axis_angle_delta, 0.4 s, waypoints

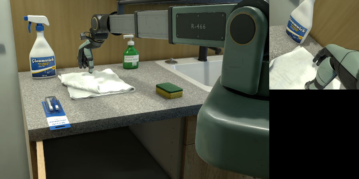R 739 -413 58, 3 0 -100, 86 -52 3, 61, tips 15 9 125, 21 87 126, 4 83 125, -13 84 121. Camera 56 683 419, 36 -87 -34, -92 -39 2

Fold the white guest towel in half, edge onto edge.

position: -2.6 1.1 0.5; rotation: 0.07 0.02 -1.00 21.4; gripper: 3.0; thumb: 0.0 1.5 0.0; index: 0.0 -1.7 0.0; middle: 0.0 -1.8 0.0; ring: 0.0 -1.8 0.0
